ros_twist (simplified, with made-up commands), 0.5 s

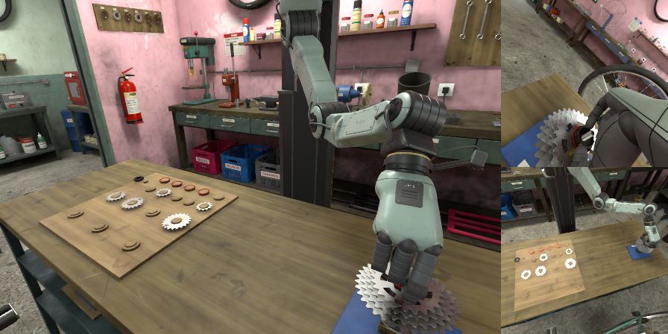R 774 310 123, 2 -5 -100, 100 -5 2, 20, tips 24 29 129, 23 83 131, 8 53 81, -14 50 72. Base. Camera 1150 226 450, -86 -36 -37, -37 93 -5

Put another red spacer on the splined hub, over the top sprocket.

twist: {linear: {x: 0.000, y: 0.000, z: -0.015}, angular: {x: 0.00, y: 0.00, z: 0.00}}
gripper: {position: 0.005}
thumb: {thumb_x: 0.000, thumb_y: 0.000, thumb_z: 0.000}
index: {index_x: 0.000, index_y: 0.000, index_z: 0.000}
middle: {middle_x: 0.000, middle_y: 0.000, middle_z: 0.000}
ring: {ring_x: 0.000, ring_y: 0.000, ring_z: 0.000}
cmd_vel: {linear: {x: 0.000, y: 0.000}, angular: {z: 0.000}}
